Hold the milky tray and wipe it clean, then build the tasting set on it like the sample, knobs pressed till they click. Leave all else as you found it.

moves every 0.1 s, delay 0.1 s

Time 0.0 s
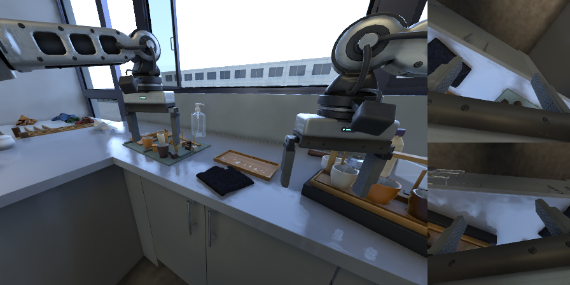C520 R549540305500600500403500522110e602497258 L462531342500600500403500522110e414490290 E513520

hold
R500498500 L500498500
R500494500e500494500 L500494500e500494500
R500488500e500487500 L500488500e500487500
R500483500e500482500 L500483500e500482500
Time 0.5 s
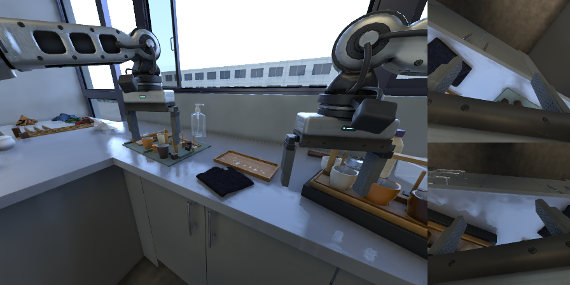C520 R549540305500600500403500522110e602497258 L462531342500600500402500522110e414490290 E513520

R500478500e500480500 L500478500e500480500
R500473500e499478500 L500473500e501478500
R500476500e499478500 L500476500e501478500
R500478500e500479500 L500478500e500479500
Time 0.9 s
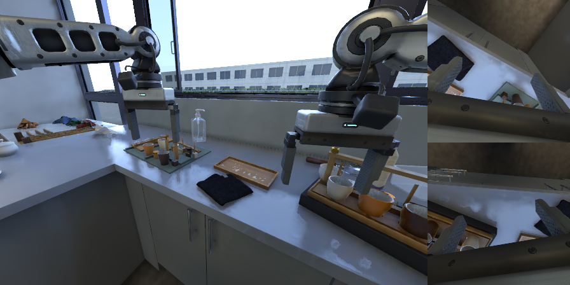C520 R549538305500600500403500522110e602496258 L462529342500600500402500522110e415490290 E513520

R500479500e500479500 L500479500e500479500
R500479500e500479500 L500480500e500479500
R500480500e500479500 L500480500e500479500
R500480500e500479500 L500479500e500479500
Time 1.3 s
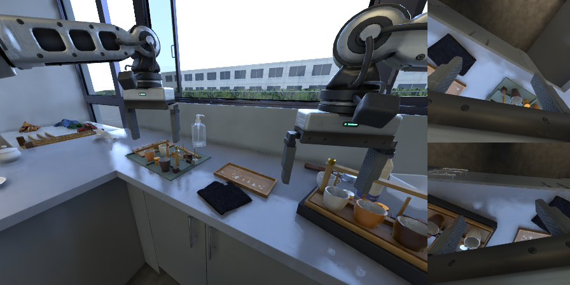C520 R549538305500600500403500522110e602496258 L462529342500600499402500522110e415490290 E513520

R500480500e500479500 L500479500e500479500
R500480500e500479500 L500480500e500479500
R500479500e500479500 L500480500e500479500
R500479500e500479500 L500479500e500480500
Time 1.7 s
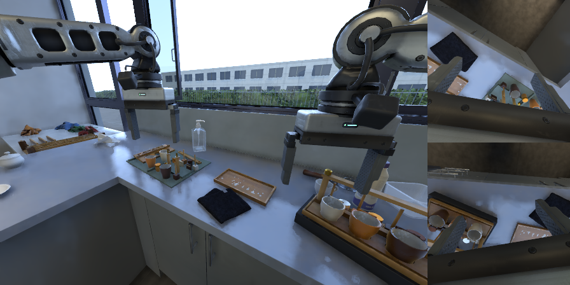C520 R549539305500600500403500522110e602496258 L462529342500600499402500522110e415490290 E513520

R500480500e500480500 L500480500e500480500
R500481500e500481500 L500482500e500480500
R500482500e500481500 L500482500e500481500
R500484500e501482500 L500484500e499482500
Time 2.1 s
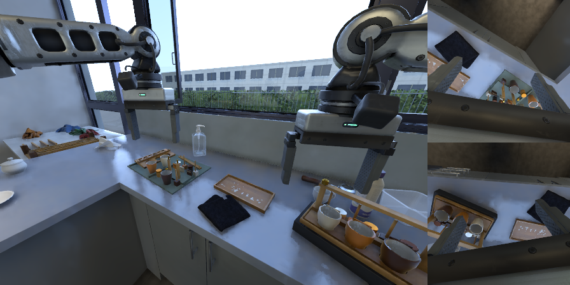C520 R549539305500600500403500522110e602496258 L462530342500600500403500522110e415490290 E513520

R500488500e502484501 L500488500e498484501
hold
hold
hold
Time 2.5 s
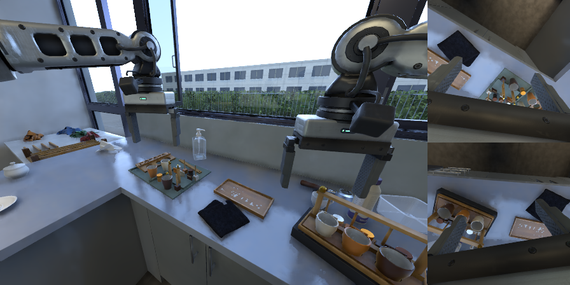C520 R549541305500600500403500522110e602497258 L462532342500600499402500522110e414491290 E513520

hold
hold
E501501
E514510
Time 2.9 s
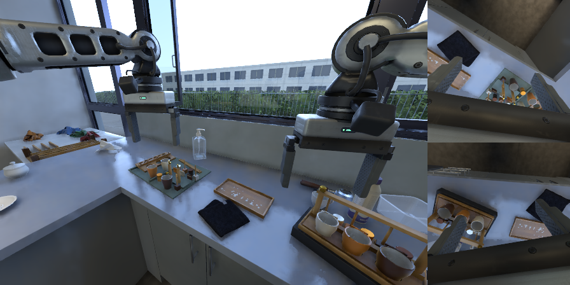C520 R549540305500600500403500522110e602497258 L462531342500600499403500522110e414491290 E513520

E541530
E574553
E599571
E607577
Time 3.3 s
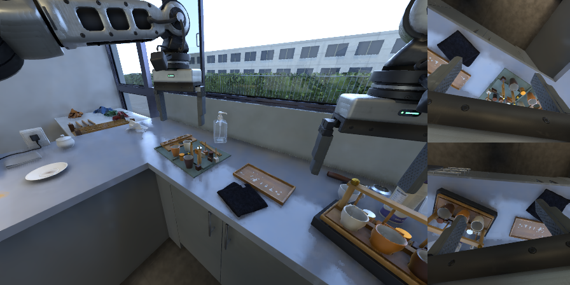C531 R567536291500600500411500547110e607493232 L492527349500600500411500546110e433486311 E528531

E595568
E565547
hold
hold
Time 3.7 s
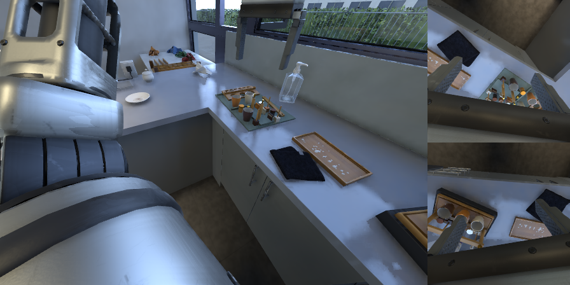C544 R584531268500600500432500573110e602488199 L532522348500600500431500573110e463482331 E547544

hold
hold
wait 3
B500500503
B500500511
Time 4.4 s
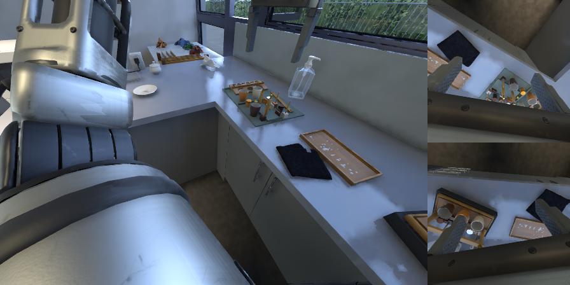C545 R584531267500600500433500574110e601488198 L534522348500600500433500574110e465481332 E548545

B500500521
L499500501 B500500531
B500500540
R499500501 B500500549
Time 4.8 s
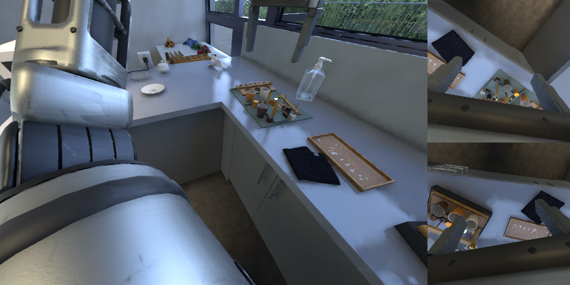C545 R584531267500600500433500574110e602488200 L534522348500600500433500574110e463482331 E548545

L499500500 B500500556
B500500562
B500500568
B500500573
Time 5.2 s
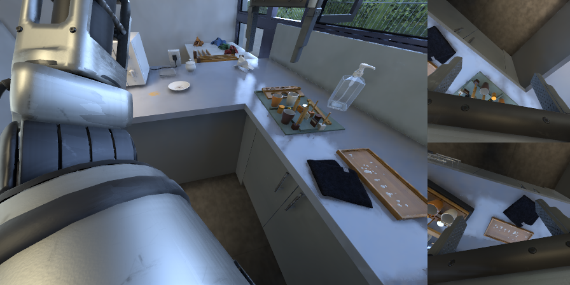C545 R584531267500600500433500574110e602488201 L533522348500600500433500574110e462482331 E548545

L499500500 B500500576
B500500578
B500500579
B500500579
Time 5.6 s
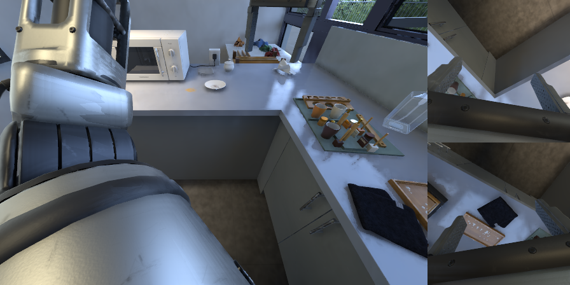C545 R584531267500600500433500574110e602488202 L533522348500600500433500574110e461482331 E548545

B500500577
B500500573
B500500569
B500500564
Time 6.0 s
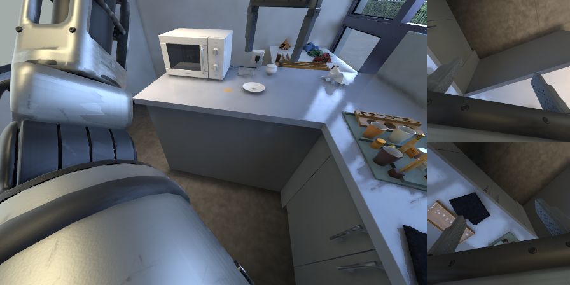C545 R584531267500600500433500574110e602488201 L533522348500600500433500574110e462482331 E548545

B500500557
B500500549
L501499500 B500500541
B500500532
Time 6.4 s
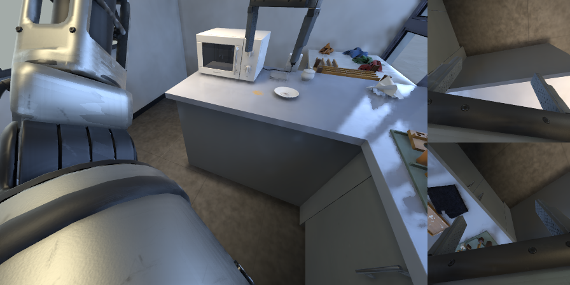C545 R584531267500600500433500574110e602488200 L533522348500600500433500574110e463482331 E548545

L501500499 B500500523
B500500513
R501500499 L501500499 B501500504
L501500500 B508500500
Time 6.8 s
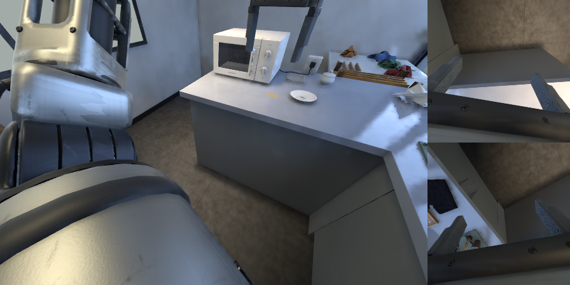C545 R584531267500600500433500574110e601488198 L533522348500600500433500574110e465482332 E548545

B518500500
B528500500
B537500500
B546500501
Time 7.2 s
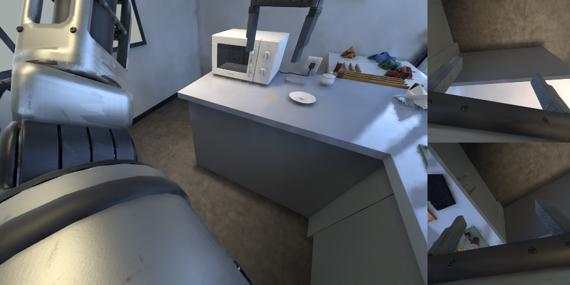C545 R584531267500600500433500574110e603488199 L534522348500600500433500574110e467482333 E548545

B553500501
B558500500
B562500500
B566500501
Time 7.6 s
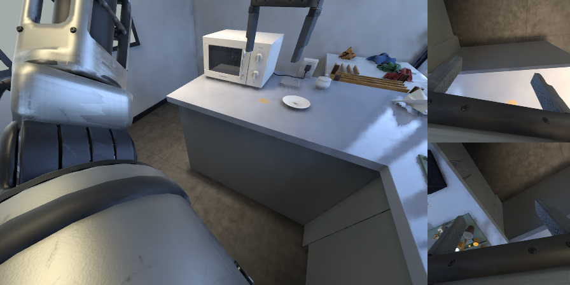C545 R584531267500600500433500574110e604488200 L534522348500600500433500574110e468482334 E548545

B567500501
B566500500
B564500500
B561500500
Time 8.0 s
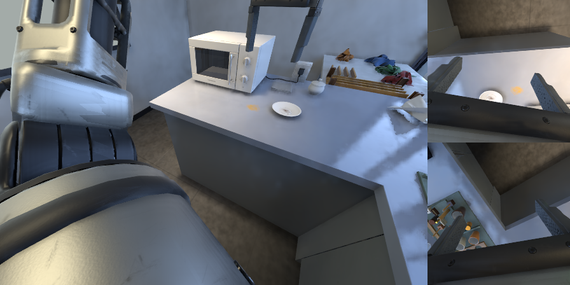C545 R584531267500600500433500574110e604488200 L534522348500600500433500574110e467482334 E548545

B556500500
B549500500
R499499499 B541500501
B532500501
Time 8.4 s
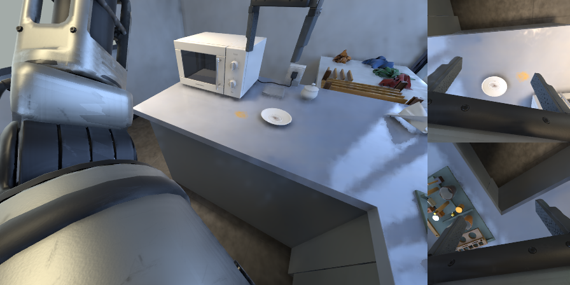C545 R584531267500600500433500574110e602488199 L534522348499600500433500574110e466482333 E548545

B523500500
B513500500
B505500499
B500500496
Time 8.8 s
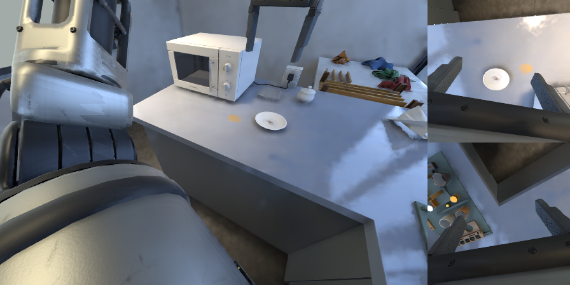C545 R584531267500600500433500574110e601488198 L534522348499600500433500574110e465482332 E548545

B499500490
B500500484
B501500478
L501500500 B501500472
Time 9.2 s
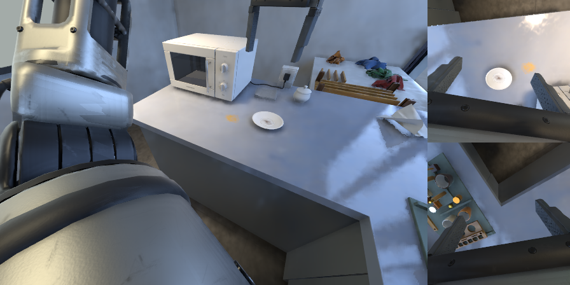C545 R584531267500600500433500574110e601488197 L534522348500600500433500574110e466482332 E548545

B500500467
R501500499 L501500499 B500500462
B500500457
B500500452
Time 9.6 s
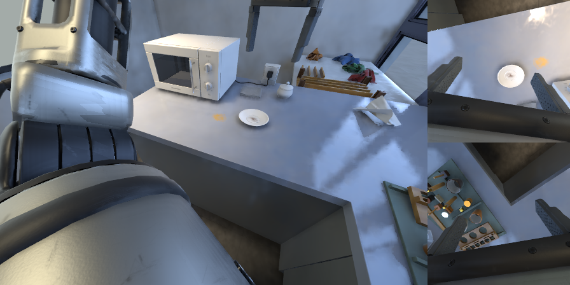C545 R585531267500600500433500574110e601488196 L534522347500600500433500574110e467481332 E548545

B500500447
B500500442
B500500438
L501500500 B500500435
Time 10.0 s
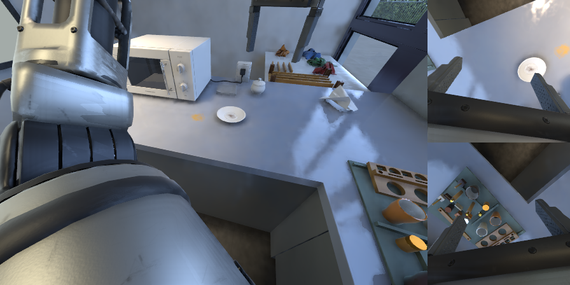C545 R585531267500600500433500574110e601488195 L534522347499600500433500574110e468481332 E548545

B500500431
R500500499 B500500428
B500500425
B500500422
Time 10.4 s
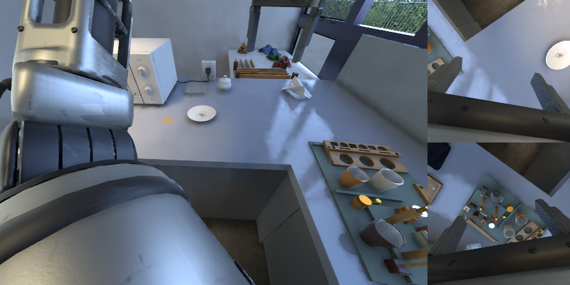C545 R585531267500600500433500574110e600488194 L534522348499600500433500574110e469481332 E548545

B500500420
B500500418
B500500417
B500500416
